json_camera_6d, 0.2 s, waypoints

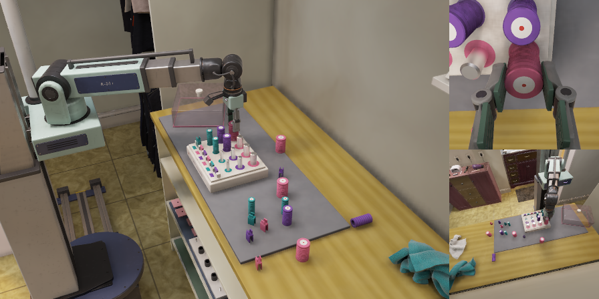R 33 -90 1673, 3 82 57, -37 -52 77, 34. Base. Camera 1854, -3 -82 -57
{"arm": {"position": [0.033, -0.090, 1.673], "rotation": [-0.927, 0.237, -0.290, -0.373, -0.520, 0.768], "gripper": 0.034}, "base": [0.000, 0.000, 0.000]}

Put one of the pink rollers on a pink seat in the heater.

{"arm": {"position": [0.033, -0.084, 1.677], "rotation": [-0.927, 0.238, -0.290, -0.373, -0.519, 0.769], "gripper": 0.029}, "base": [0.000, 0.000, 0.000]}
